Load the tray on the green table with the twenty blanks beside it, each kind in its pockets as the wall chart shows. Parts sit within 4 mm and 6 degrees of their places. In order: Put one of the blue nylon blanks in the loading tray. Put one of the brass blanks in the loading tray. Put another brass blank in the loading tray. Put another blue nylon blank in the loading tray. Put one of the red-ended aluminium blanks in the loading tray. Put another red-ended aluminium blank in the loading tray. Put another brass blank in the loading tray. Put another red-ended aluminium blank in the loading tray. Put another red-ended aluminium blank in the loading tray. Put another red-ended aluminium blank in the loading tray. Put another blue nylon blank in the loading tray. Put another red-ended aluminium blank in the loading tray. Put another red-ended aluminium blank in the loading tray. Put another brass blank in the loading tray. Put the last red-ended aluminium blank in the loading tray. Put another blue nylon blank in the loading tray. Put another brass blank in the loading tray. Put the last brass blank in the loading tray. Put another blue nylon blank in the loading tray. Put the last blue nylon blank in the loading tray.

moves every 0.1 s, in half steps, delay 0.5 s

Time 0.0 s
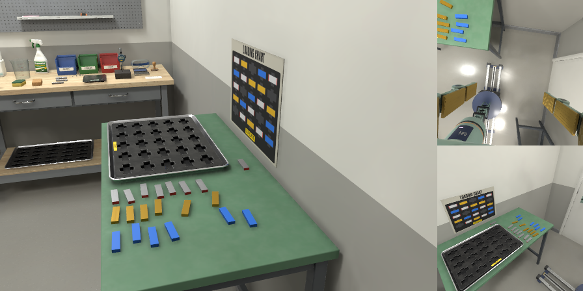C523 R400581352500600500528500404176e306429372

hold
B503500500
B510500500
B521500500
B533500500
B543500500
B550500500
B557500500
B562500500
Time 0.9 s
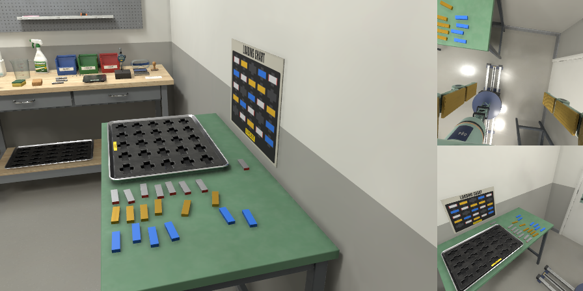C523 R404581353500600500527500404176e309429373

B565500500
B566500500
B565500500
B563500500
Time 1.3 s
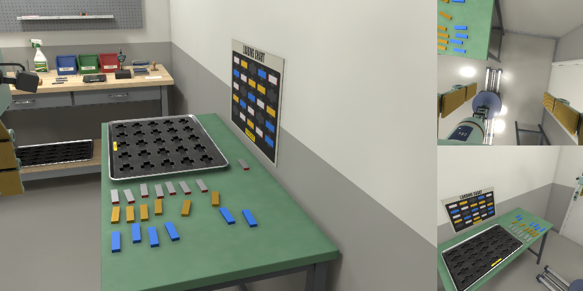C523 R420581358500600500527500404176e323429376

B558500500
B552500500
B544500500
B535500500
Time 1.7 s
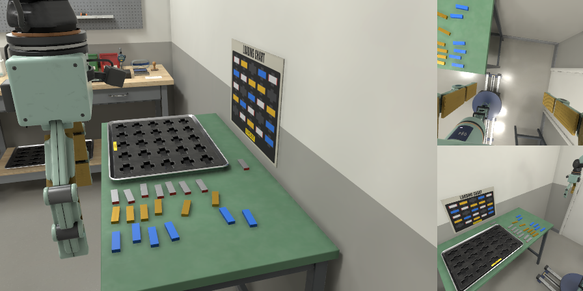C523 R450581366500600500527500404176e355429386

B525500500
B514500500
hold
hold
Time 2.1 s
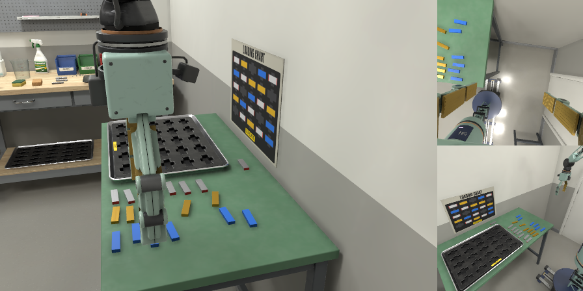C523 R471581372500600500527500404176e377429392

hold
hold
hold
hold
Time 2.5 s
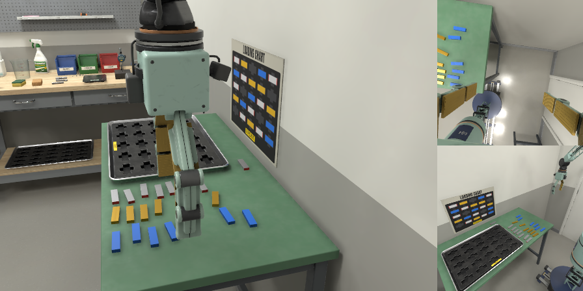C523 R478581374499600500527500404176e384429394

R493500512499492503460
R483500529498484505460
R470502548495476509460
R459504562495470512460
R454508578495468513460
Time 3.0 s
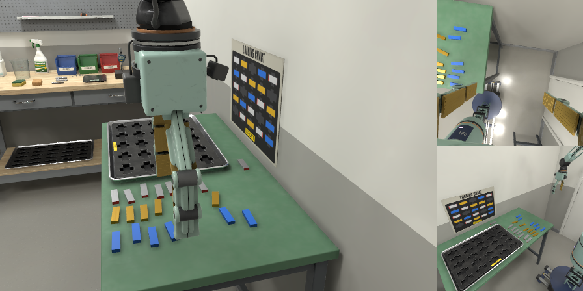C523 R478581374500600500527500404176e383429394

R448512588495468513460
R445518592495468512460
R442522591493468512460
R442526591493470512460
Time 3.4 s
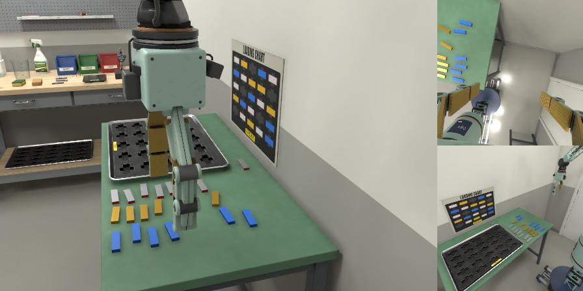C523 R473582381496600497540499408150e382428399

R447530591495470512460
R446536589495468512460
R447542586495468512469
R449548586493470512500
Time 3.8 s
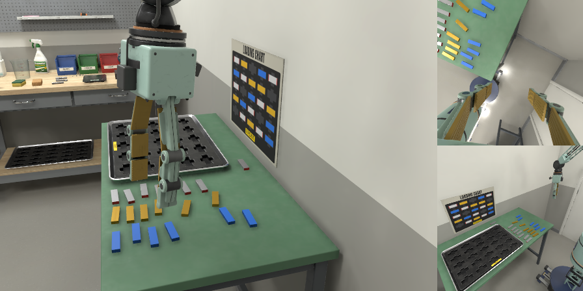C523 R462585399490599490560498420092e379426409

R449552583494470510500
R450556580494468510500
R451560578493468508500
R456568573492470506500
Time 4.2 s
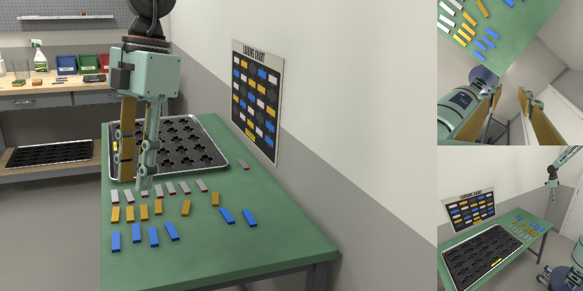C523 R452590415487597481575498434042e379426417

R460574569492470506500
R460580564492470506500
R465584560491470504500
R468590552493468504500
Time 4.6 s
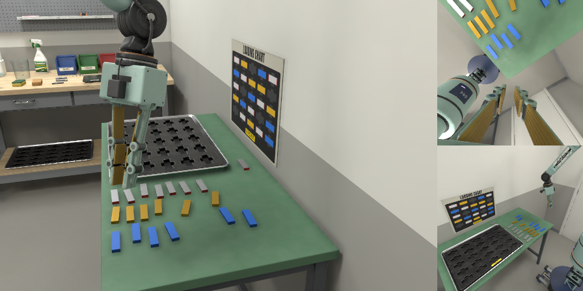C523 R441601432486595471589499454025e382430431

R474594546493468504500
R478600537492468502500
R482600531491468500500
R487588520493468499500
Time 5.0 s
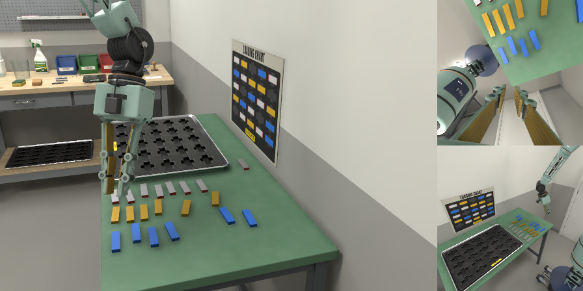C523 R431618448491590458597499478025e391440456

R494570510493470499500
R497548504495474498500
R501528502496480497500
R500510500
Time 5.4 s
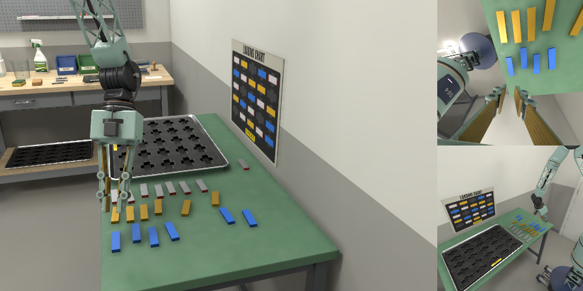C523 R426638457500586449600500501025e399455479

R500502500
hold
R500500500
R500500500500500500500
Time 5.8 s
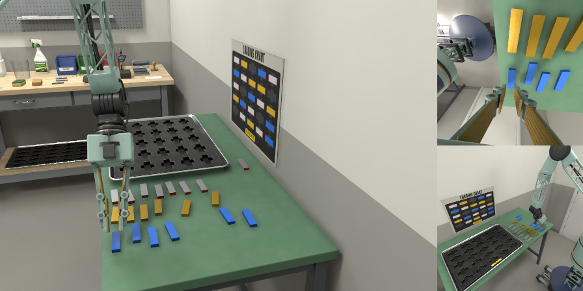C523 R424651459510582444598501519025e401465491

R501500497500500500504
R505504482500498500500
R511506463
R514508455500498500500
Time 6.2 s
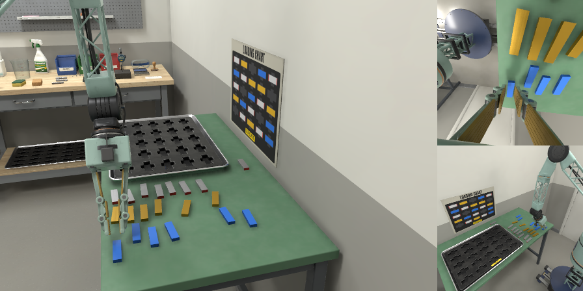C523 R424652459513582444597500523025e401466493

R513508458
R507512474
R504518489
R500520500
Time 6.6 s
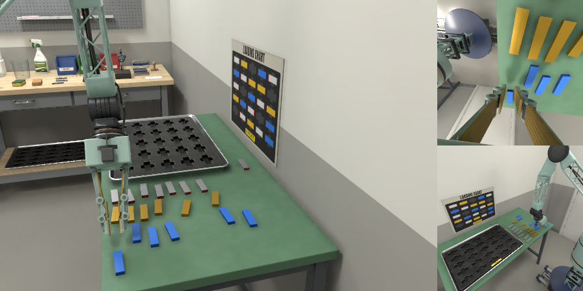C523 R425653458514582444597500524026e401466492

R500518500
hold
hold
hold
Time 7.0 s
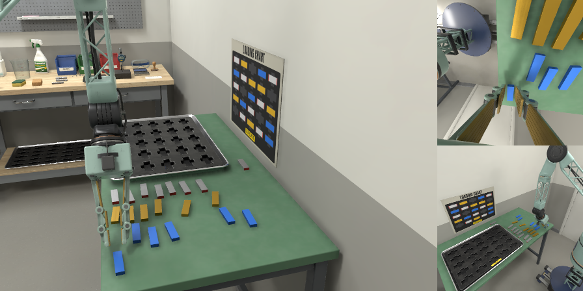C523 R427655449514582445597500524029e408469489

hold
R501490502
R500480500
R500476500
